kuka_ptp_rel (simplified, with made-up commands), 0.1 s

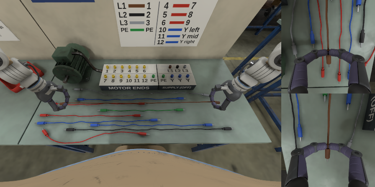R joints 99 60 -117 103 -61 8 133, 358 -358 60, 0 20 -98, 100 1 0, 2, tips 0 -10 130, 0 8 130. L joints 99 61 -118 103 -61 8 131, 354 368 60, 0 -21 -98, -100 0 0, 2, tips 0 10 130, 0 -9 131. Torso joints 510. Base. Head 0 57. Camera 90 0 565, 54 0 -84, 0 -100 0

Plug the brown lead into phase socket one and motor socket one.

R: PTP_REL {A1 0.74, A2 0.87, A3 0.50, A4 0.20, A5 -0.21, A6 0.95, A7 -0.51}
R: GRIP(0.0)
L: PTP_REL {A1 0.61, A2 2.45, A3 1.08, A4 1.30, A5 0.79, A6 0.36, A7 0.93}
L: GRIP(0.0)
